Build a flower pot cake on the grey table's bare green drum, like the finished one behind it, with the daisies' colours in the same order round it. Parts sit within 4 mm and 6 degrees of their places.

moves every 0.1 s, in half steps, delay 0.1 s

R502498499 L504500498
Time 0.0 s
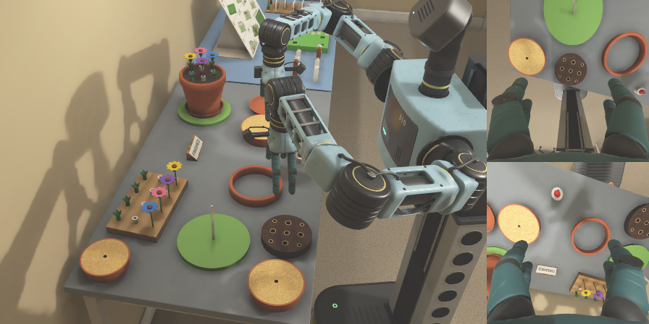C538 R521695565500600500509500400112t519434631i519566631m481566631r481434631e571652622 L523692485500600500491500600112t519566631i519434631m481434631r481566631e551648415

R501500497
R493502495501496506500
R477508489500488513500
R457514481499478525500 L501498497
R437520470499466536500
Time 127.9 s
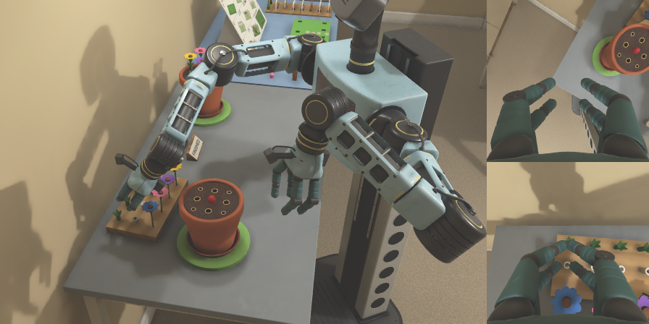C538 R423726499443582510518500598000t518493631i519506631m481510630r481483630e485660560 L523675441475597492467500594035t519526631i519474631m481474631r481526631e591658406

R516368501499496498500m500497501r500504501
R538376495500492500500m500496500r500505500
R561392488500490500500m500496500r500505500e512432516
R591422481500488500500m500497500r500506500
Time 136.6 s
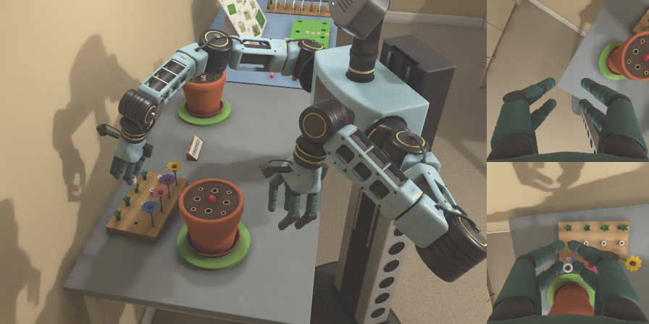C538 R425706498473596507526501596004t518488630i519508629m481514631r481486631e481650560 L521675430475597492467500594035t519526631i519474631m481474631r481526631e589658395

R636480474502498499500
R644502473
R644512471
R632516474
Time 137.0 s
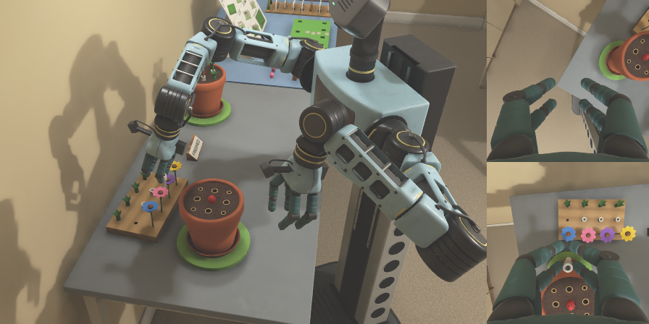C538 R449700493472596507525500597004t518488630i519508629m481514631r481486631e482643563 L521675430475597492467500594035t519526631i519474631m481474631r481526631e589658395

R614518478
R578514487
hold
hold
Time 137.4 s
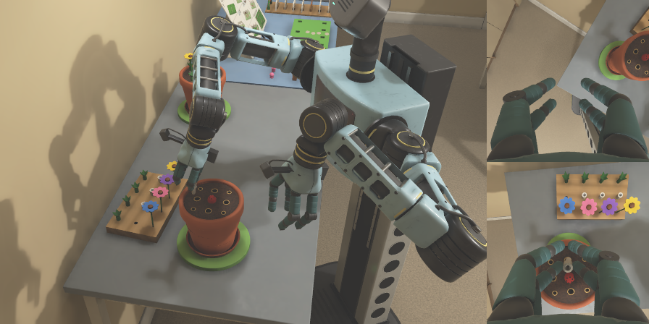C538 R465702489473596507525500597004t518488630i519508629m481514631r481486631e483641561 L521675430475597492467500594035t519526631i519474631m481474631r481526631e589658395

R505502502499500498500
hold
hold
R501504502
R501508502
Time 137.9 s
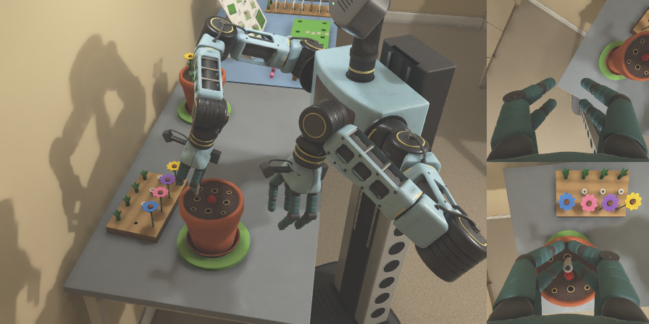C538 R467703489473596507525500597004t518488630i519508629m481514631r481486631e483642561 L521675430475597492467500594035t519526631i519474631m481474631r481526631e589658395

R501514502
R501520502
R501524502
R501528502
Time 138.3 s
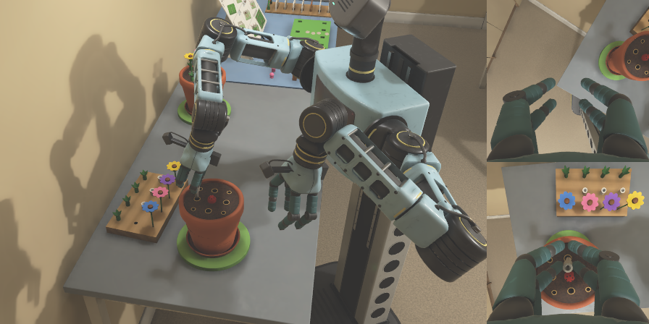C538 R467705489474596507525500597004t518488630i519508629m481514631r481486631e483643561 L521675430475597492467500594035t519526631i519474631m481474631r481526631e589658395

R502530504
R502530504
R502522504
hold
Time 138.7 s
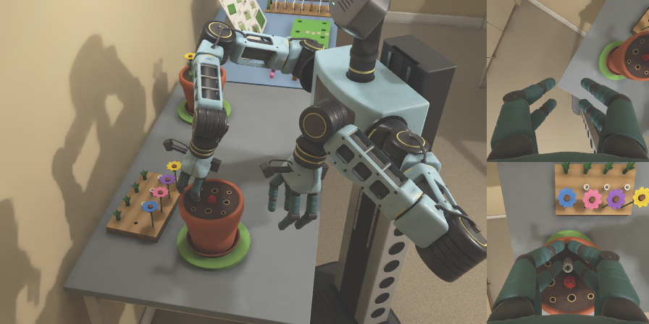C538 R467710488474596507526500597004t518488630i519508629m481514631r481486631e482645560 L521675430475597492467500594035t519526631i519474631m481474631r481526631e589658395

hold
hold
hold
Rt500499500i500501500m500497499r500503499
Rt500496500i500506501m500501499r500499499
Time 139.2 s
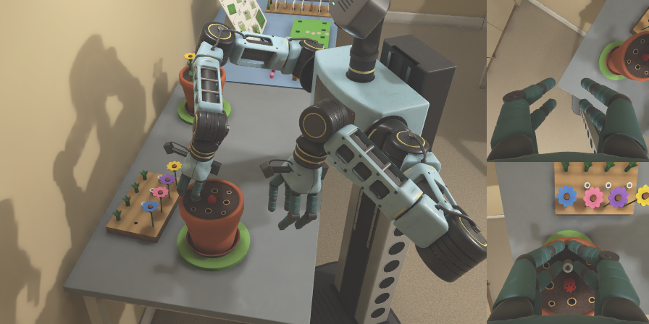C538 R467712489474596507525500597004t518488630i519508629m481514631r481486631e482645560 L521675430475597492467500594035t519526631i519474631m481474631r481526631e589658395

Rt500492501i500511502m500505500r500495500
Rt500492500i500512501m500507500r500494500
Rt500494501i500509501
hold
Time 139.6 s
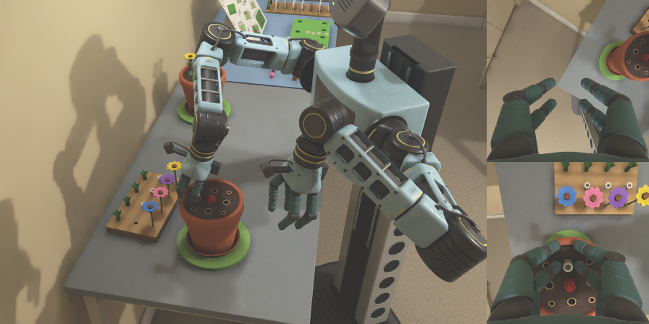C538 R467712489474596507525500597021t518481631i519518631m481519631r481481631e482645560 L521675430475597492467500594035t519526631i519474631m481474631r481526631e589658395

hold
hold
R501488502
R501470502
R489454510
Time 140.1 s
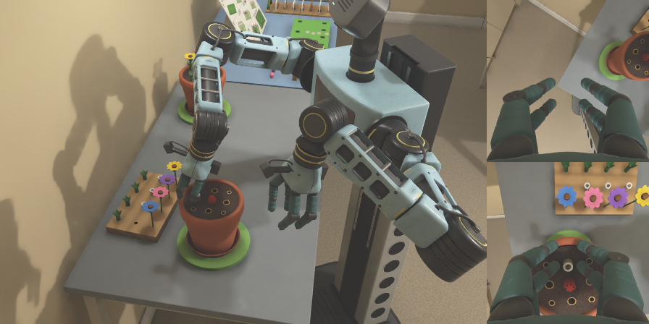C538 R467711488474596507525500597026t518478632i519521631m481521631r481479631e482645560 L521675430475597492467500594035t519526631i519474631m481474631r481526631e589658395

R469446524
R441456539
R415474554
R400494564e492504548
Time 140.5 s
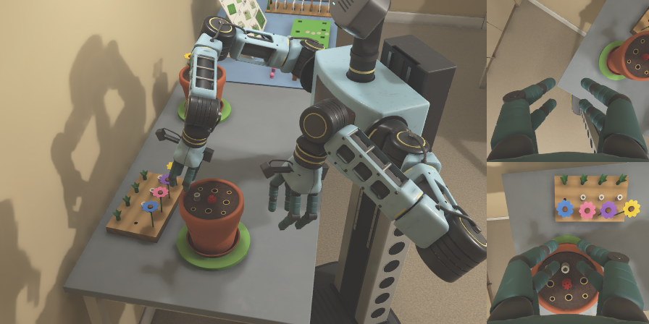C538 R461703492474596507525500597026t518478632i519521631m481521631r481479631e482643564 L521675430475597492467500594035t519526631i519474631m481474631r481526631e589658395

R393508569498502501500
R392516570
R393522569
R399536567
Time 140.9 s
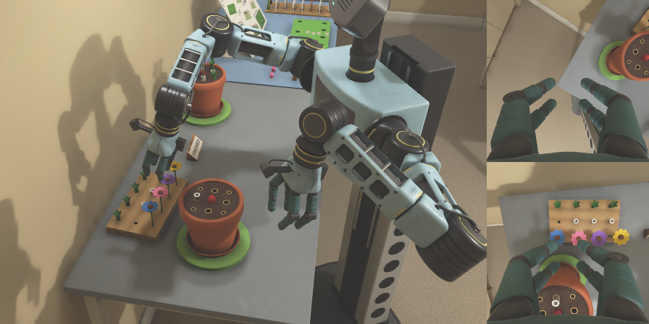C538 R443704503474596506526501597026t518478632i519521631m481521631r481479631e481644572 L521675430475597492467500594035t519526631i519474631m481474631r481526631e589658395

R407558560
R426582549
R450604535
R472610520
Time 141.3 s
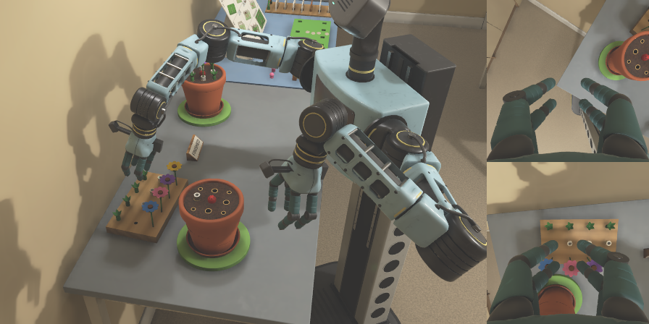C538 R428714512474596507526501596026t518478632i519521631m481521631r481479631e479650575 L521675430475597491467500594035t519526631i519474631m481474631r481526631e589658395

R489604510
R497580504
R501548502
R503520501
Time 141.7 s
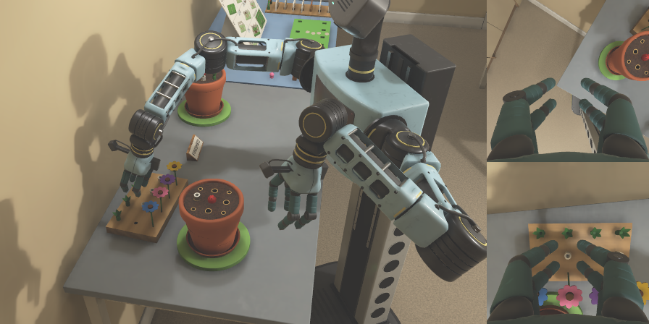C538 R426730514474596507526500596026t518478632i519521631m481521631r481479631e478658575 L521675430475597491467500594035t519526631i519474631m481474631r481526631e589658395

hold
hold
hold
R501522502503502501500
R501542502
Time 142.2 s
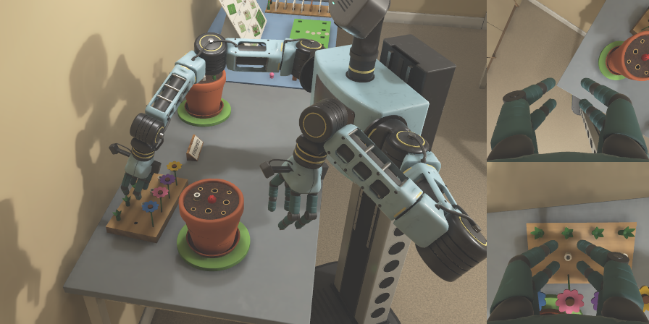C538 R426732514473596507526501596026t518478632i519521631m481521631r481479631e478659574 L521675430475597491467500594035t519526631i519474631m481474631r481526631e589658395

R501554502
R504550503
R504538503
R504528503
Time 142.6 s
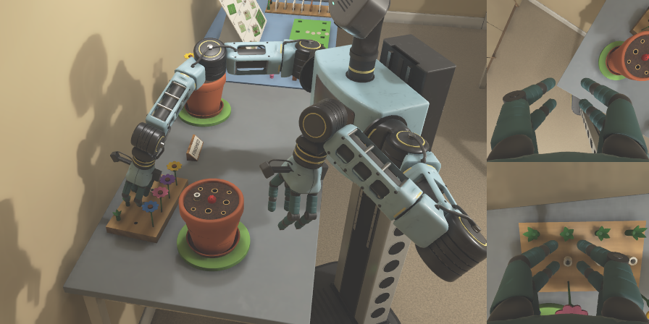C538 R425739514473596508527499596026t518478632i519521631m481521631r481479631e478663572 L521675430475597491467500594035t519526631i519474631m481474631r481526631e589658395

R501516502
R501508502
hold
hold
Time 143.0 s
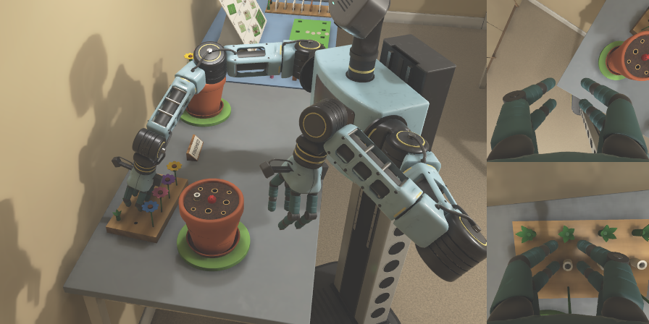C538 R426743514473596508527500596026t518478632i519521631m481521631r481479631e478665572 L521675430475597491467500594035t519526631i519474631m481474631r481526631e589658395

hold
R502500504t500506499i500495500m500494500r500505500
R502502504497498499500m500490500
Rt500506500i500495500m500495500
Rt500505500i500495500m500495500r500505500
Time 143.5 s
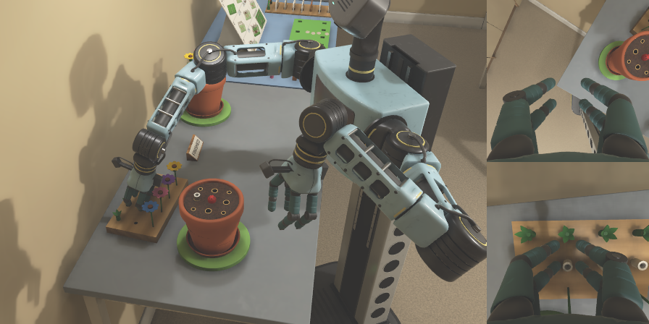C538 R426743514473596508527500596022t518481631i519519631m481519631r481481631e478665572 L521675430475597491467500594035t519526631i519474631m481474631r481526631e589658395

R501500502500500500500t500504500i500495500m500497500r500505500
Rt500501500i500498500m500499500r500502500
Rt500502499i500496498m500495498r500504498
R501498502
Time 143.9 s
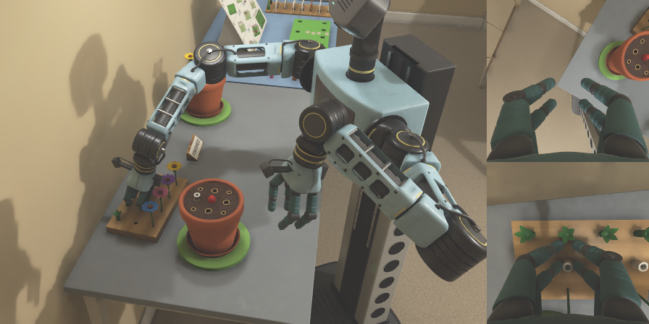C538 R426744514474596507526500596010t518487631i519513631m481514631r481485631e478665572 L521675430475597491467500594035t519526631i519474631m481474631r481526631e589658395

R501490502
R501480502
R503470501
R503460501
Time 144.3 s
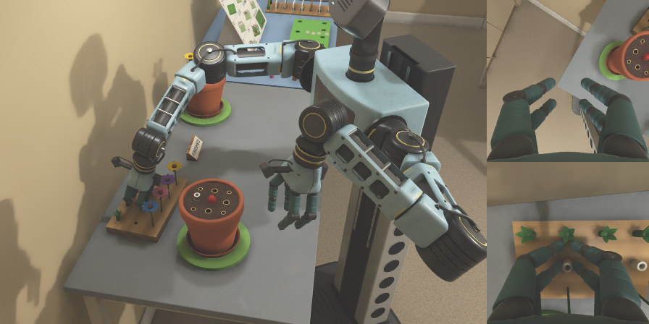C538 R425743514474596507526500596006t518489630i519511629m481514631r481485631e478665572 L521675430475597491467500594035t519526631i519474631m481474631r481526631e589658395

R503440501e503464505
R501416502e503458510
R502394504e505446511
R502376504e506448513
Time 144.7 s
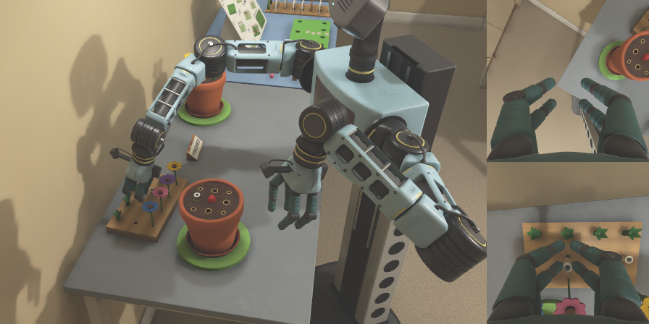C538 R426734514473596507526500596006t518489630i519510629m481513631r481485631e478660574 L521675430475597491467500594035t519526631i519474631m481474631r481526631e589658395

R507370501e509446509
R515368495500498500500e510444502
R537378484
R562392472500496500500
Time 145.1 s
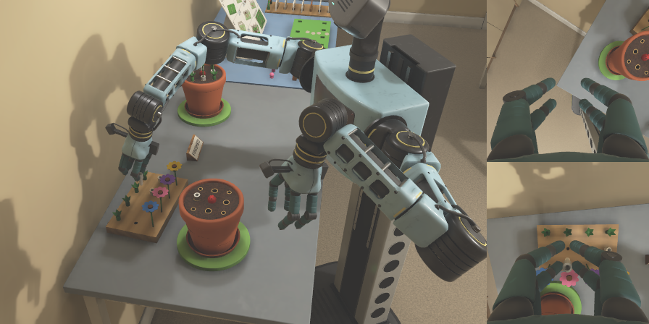C538 R426713514473596507526500597006t518489630i519510629m481513631r481485631e479650576 L521675430475597491467500594035t519526631i519474631m481474631r481526631e589658395

R588416462
R604438454502496499500
R615460449501494497500
R621474446501494497500
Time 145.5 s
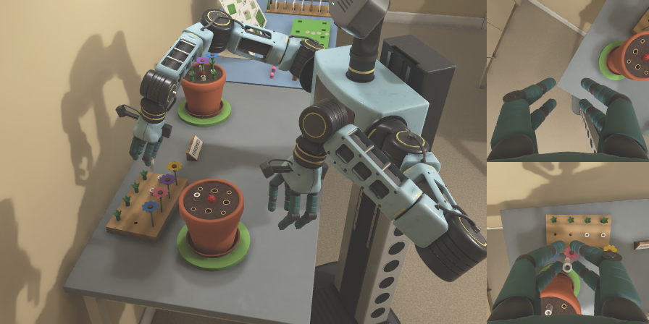C538 R438698508472596506524501597006t518489630i519510629m481513631r481485631e482642576 L521675430475597491467500594035t519526631i519474631m481474631r481526631e589658395

R624480445499494498500
R626484444499494498500
R626488444
R626494444500494500500
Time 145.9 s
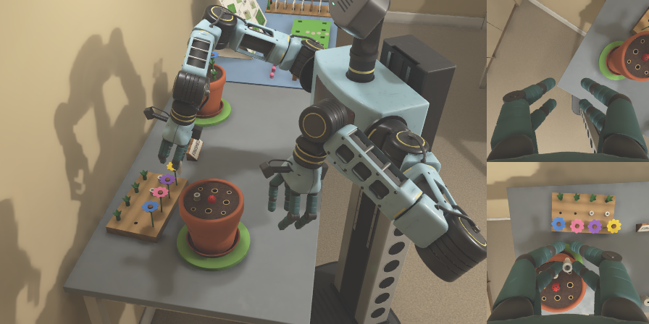C538 R458694498473596505521500598006t518489630i519510629m481513631r481485631e483638572 L521675430475597491467500594035t519526631i519474631m481474631r481526631e589658395

R624510445
R616526451499496498500
R591548463499496498500
R561562475
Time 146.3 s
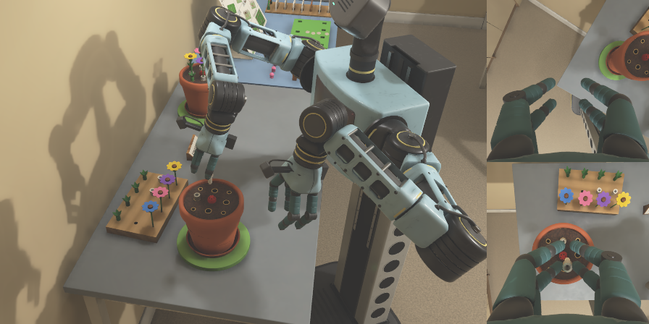C538 R478694489472596505518500598006t518489630i519510629m481513631r481485631e486636562 L521675430475597491467500594035t519526631i519474631m481474631r481526631e589658395

R534550488
R516528497
hold
hold
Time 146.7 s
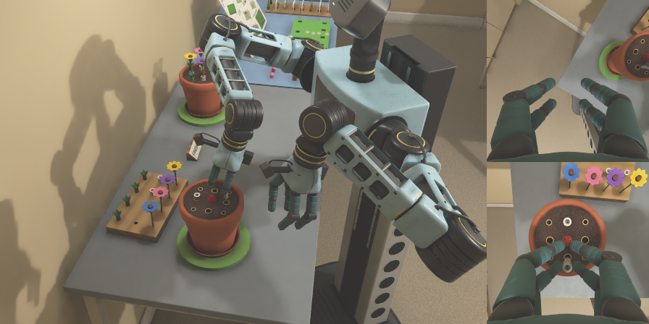C538 R486703485472596505517500599006t518489630i519510629m481513631r481485631e486638557 L521675430475597491467500594035t519526631i519474631m481474631r481526631e588658395

hold
hold
R499504503
R498510501502500499500
R499516503e500502496
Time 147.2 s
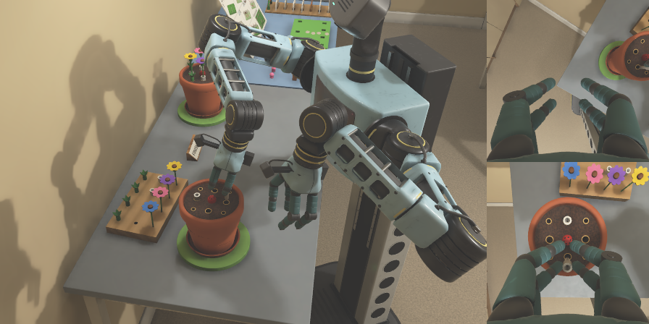C538 R486703485473596504517500599006t518489630i519510629m481513631r481485631e486639557 L521675430475597492467500594035t519526631i519474631m481474631r481526631e589658395

R501520502
R501524502
R501528502
R502530504
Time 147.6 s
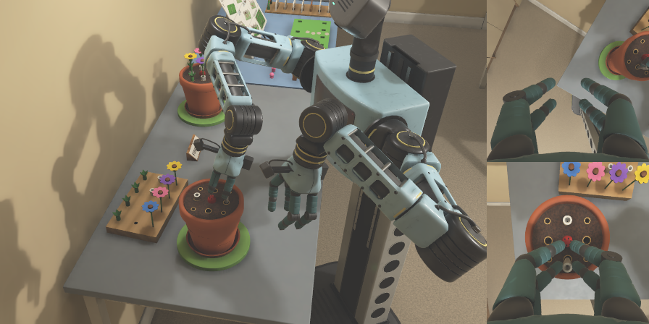C538 R486706485473596505517499599006t518489630i519510629m481513631r481485631e486639556 L521675430475597492467500594035t519526631i519474631m481474631r481526631e589658395

R502530504
R502520504
hold
hold
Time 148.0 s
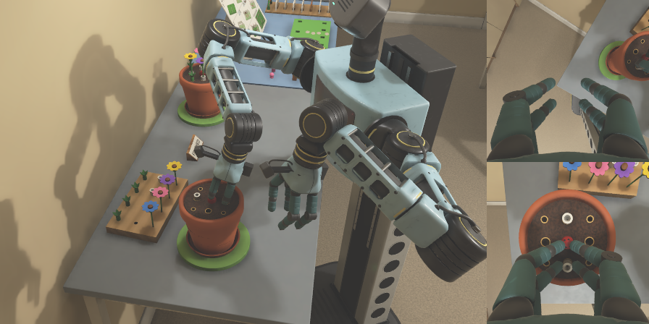C538 R486711485473596505517499599006t518489630i519510629m481513631r481485631e485641555 L521675430475597492467500594035t519526631i519474631m481474631r481526631e589658395

hold
hold
R501500502t500499500i500501501m500497499r500503499
Rt500496501i500505501m500501500r500499500
Rt500492501i500509502m500506500r500496500
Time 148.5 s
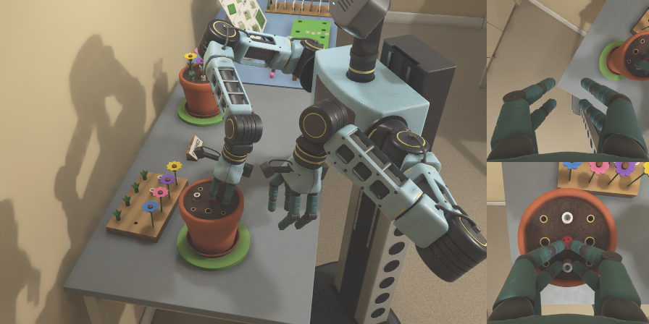C538 R486712485473596505517499599006t518489630i519510629m481513631r481485631e485642555 L521675430475597492467500594035t519526631i519474631m481474631r481526631e589658395

Rt500491501i500510501m500507500r500495500
Ri500507501m500507500r500495500
Rm500504500
hold
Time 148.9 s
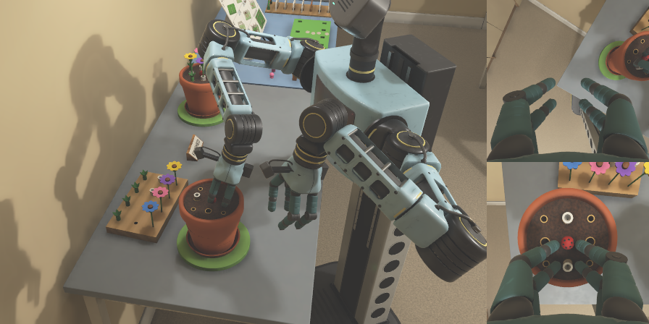C538 R486712485473596505517499599024t518480631i519520631m481520631r481480631e485642555 L521675430475597492467500594035t519526631i519474631m481474631r481526631e589658395

hold
R502488504
R502470504
R486454513
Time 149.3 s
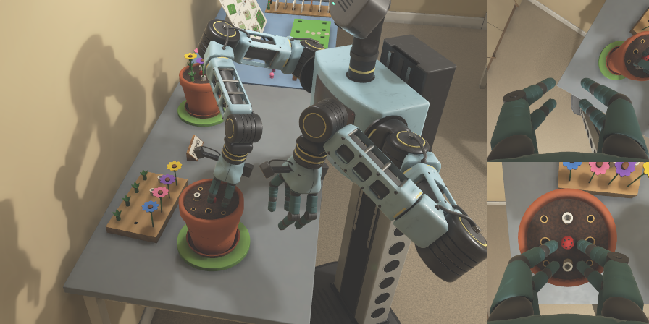C538 R486711485473596505517499599026t518479631i519521631m481521631r481479631e485641555 L521675430475597492467500594035t519526631i519474631m481474631r481526631e589658395

R462446532
R433454555500502500500
R409472573500504500500
R394492584500506500500
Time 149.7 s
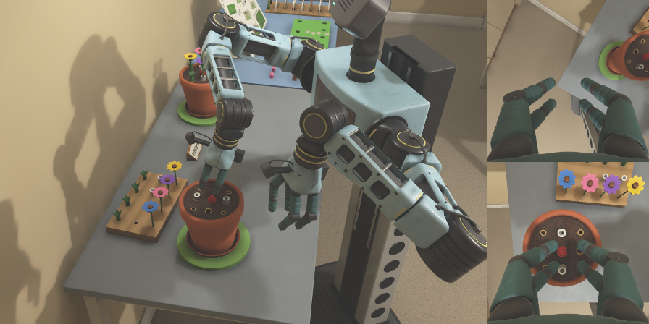C538 R479703490473596505517500598026t518479631i519521631m481521631r481479631e484639561 L521675430475597492467500594035t519526631i519474631m481474631r481526631e589658395

R388504590500506500500
R388510590500506500500
R388512590500506500500
R386514591499506503500e499516567
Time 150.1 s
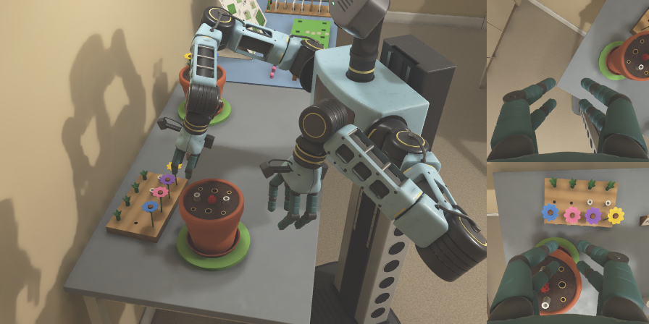C538 R460704504474596506521500598026t518479631i519521631m481521631r481479631e482641576 L521675430475597492467500594035t519526631i519474631m481474631r481526631e589658395

R386518591499506503500
R390528589501506502500
R394546584501506502500
R410572572
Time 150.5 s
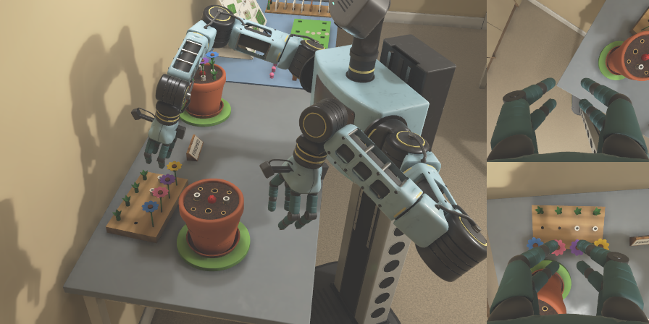C538 R441707519474596506524500597026t518479631i519521631m481521631r481479631e482644586 L521675431475597492467500594035t519526631i519474631m481474631r481526631e589658395

R430598558501504502500
R456612537
R478614519
R495590507499502503500
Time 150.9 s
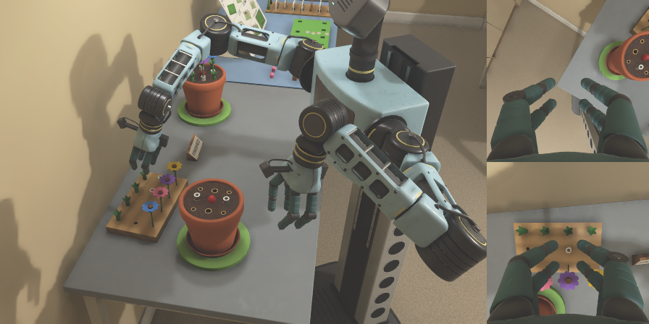C538 R430723528474596507526500597026t518479631i519521631m481521631r481479631e481652590 L521675431475597491467500594035t519526631i519474631m481474631r481526631e589658395

R501554502
hold
hold
R503502501
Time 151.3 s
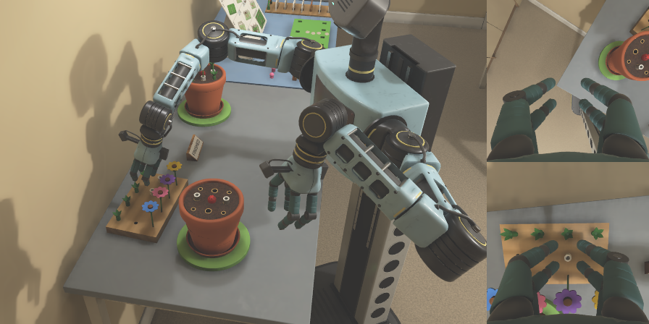C538 R429732529474596507527500596026t518479631i519521631m481521631r481479631e480657589 L521675430475597491467500594035t519526631i519474631m481474631r481526631e589658395

R503500501
hold
hold
R502498499
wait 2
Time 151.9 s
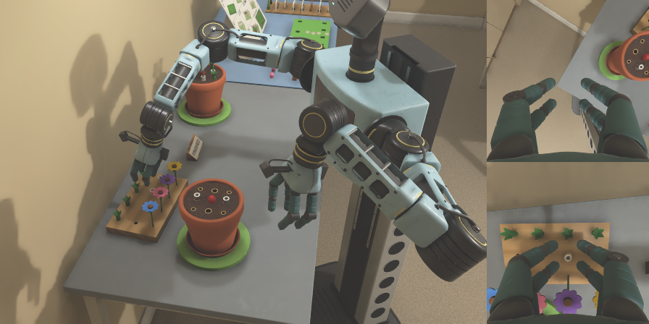C538 R429732528473596507527500596026t518479631i519521631m481521631r481479631e480657589 L521675431475597491467500594035t519526631i519474631m481474631r481526631e589658395

hold
R503520501
R504542503
R504552503
R504550503e496518487
